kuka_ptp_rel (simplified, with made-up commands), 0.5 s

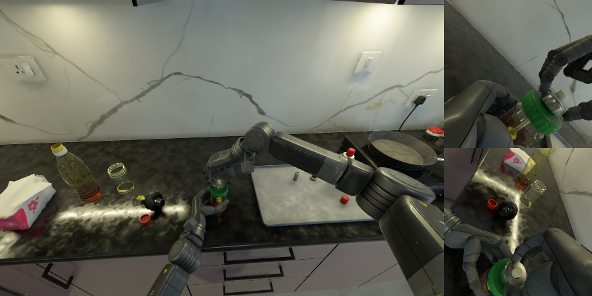R joints 68 29 -72 90 86 -61 -20, 477 -17 137, -4 3 -100, 28 96 2, 31, tips 15 24 124, 23 70 125, 6 70 125, -10 43 56, -22 42 51. L joints -3 2 -28 97 -48 -13 135, 479 -15 63, 57 -81 -12, -82 -57 0, 51, tips 15 -12 124, 21 -78 125, 4 -79 125, -13 -80 122, -27 -88 110. Torso joints 383. Base. Head -3 40. Camera 76 -5 625, 76 -4 -64, -5 -100 0

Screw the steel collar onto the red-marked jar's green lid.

R: PTP_REL {A1 -3.60, A2 -3.37, A3 -0.67, A4 14.51, A5 -42.04, A6 -17.86, A7 68.60}
R: GRIP(15.9)
L: PTP_REL {A1 0.03, A2 0.06, A3 -0.07, A4 0.08, A5 0.08, A6 -0.10, A7 -0.02}
L: GRIP(36.5)
